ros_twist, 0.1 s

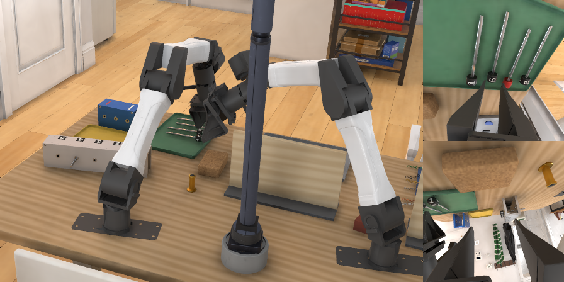R 383 143 907, -2 80 -60, -100 -3 0, 75. L 566 194 847, 15 -19 -97, 97 -19 18, 29. Camera -1098 -46 1634, 89 11 -45, 15 -99 5

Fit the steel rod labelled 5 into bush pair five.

right_twist: {linear: {x: 0.000, y: 0.000, z: 0.000}, angular: {x: 0.00, y: 0.00, z: 0.00}}
right_gripper: {position: 0.075}
left_twist: {linear: {x: 0.009, y: -0.026, z: -0.060}, angular: {x: 0.01, y: 0.04, z: -0.02}}
left_gripper: {position: 0.029}
